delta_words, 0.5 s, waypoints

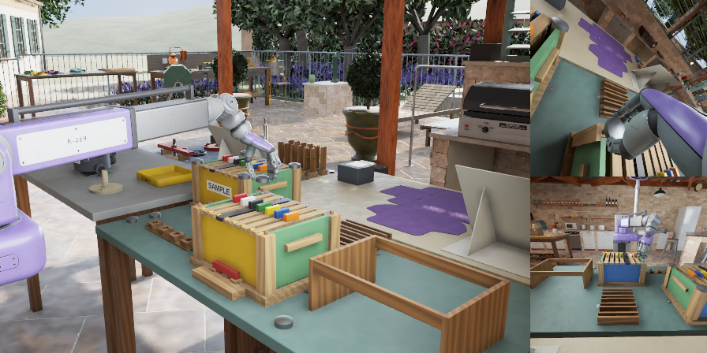R -13 394 1535, 0 100 -10, 98 2 18, 35, tips 13 25 123, 22 74 124, 3 76 125, -13 83 120, -28 85 106. Base. Camera 1398, 0 25 97, 100 0 0

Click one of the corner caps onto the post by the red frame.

R left 1 down 32 near 1 tipleft 1 close 15t502517496i499493500m500494499r500501500l500499500 B500500500
